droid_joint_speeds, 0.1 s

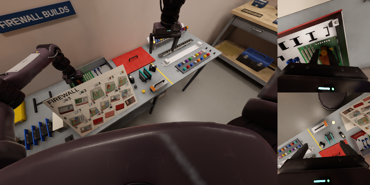R joints 135 28 -132 89 -74 39 142, 536 -203 339, 0 0 -100, 0 100 0, 110. L joints 76 37 -87 48 -78 -5 105, 595 352 66, 0 0 -100, -8 100 0, 32. Torso joints 812. Base. Camera 122 -10 665, 48 -8 -87, -17 -99 0

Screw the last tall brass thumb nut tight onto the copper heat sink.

[0.00, 0.00, 0.00, 0.00, 0.00, 0.00, 0.00, 0.00, -0.13, 0.00, 0.33, -0.03, -0.10, -0.23, 1.44, 0.71, 0.000, 0.000, 0.000, 0.00]
